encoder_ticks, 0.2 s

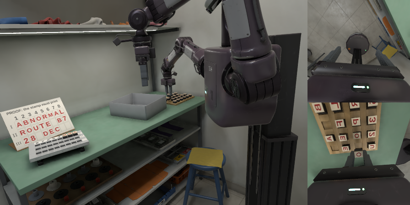R joints -32 118 -52 53 -7 61 -125, 238 -811 81, -1 1 -100, -72 69 1, 26. L joints 166 9 -124 105 -49 68 -172, 375 7 344, 0 0 -100, 0 -100 0, 110. Torso joints 667. Base. Camera 340 763 469, 1 -96 -27, -100 1 -8
1689,3391,1451,2647,1973,2745,624,26,3938,2155,632,3240,1492,2817,88,110,667,0,0,2048

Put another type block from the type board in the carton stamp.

1736,3441,1423,2676,1953,2770,648,20,3937,2155,632,3240,1492,2817,87,110,667,0,0,2048
